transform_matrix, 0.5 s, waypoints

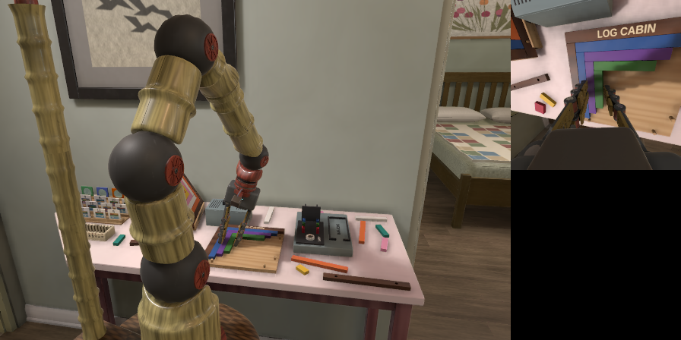R 406 98 42, -8 27 -96, 25 -93 -28, 33. Base. Camera -419 -391 596, 85 41 -33, 43 -90 -1
matrix: 0.966 0.247 -0.076 0.406 0.258 -0.927 0.273 0.098 -0.003 -0.284 -0.959 0.042; gripper: 0.033
base: 0.000 0.000 0.000

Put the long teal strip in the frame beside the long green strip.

matrix: 0.960 0.269 -0.077 0.431 0.280 -0.929 0.242 0.060 -0.007 -0.254 -0.967 0.082; gripper: 0.030
